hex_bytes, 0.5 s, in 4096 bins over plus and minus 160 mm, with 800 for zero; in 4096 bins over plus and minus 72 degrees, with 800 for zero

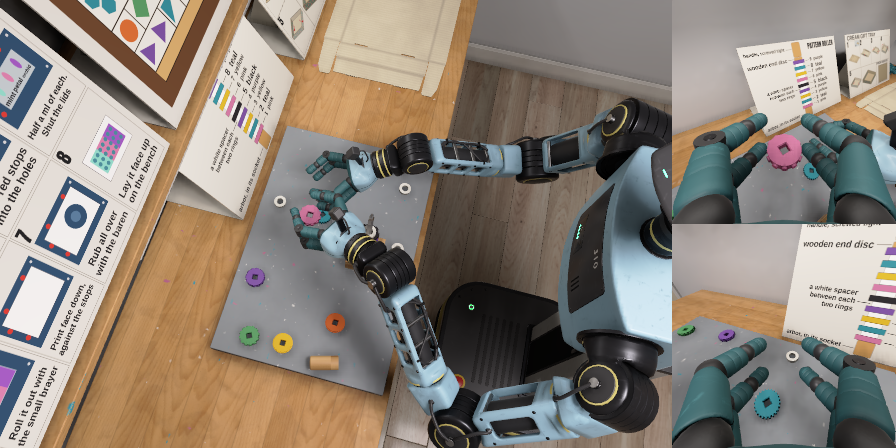R -26 1130 553, -92 38 -13, -14 1 99, 35, tips 19 -26 131, 19 26 131, -19 25 131, -19 -25 131. L -38 1011 437, -64 37 67, 73 0 69, 34, tips 19 25 131, 19 -25 131, -19 -27 131, -19 28 132. Base. Camera 1264, 1 93 38, 100 -1 0

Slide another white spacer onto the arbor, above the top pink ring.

72888EBCE7D37F2812AF2800800800800800800800800800800800800830AE14648258007EFB2F80080080080080080080081F8008007D77EF800800800
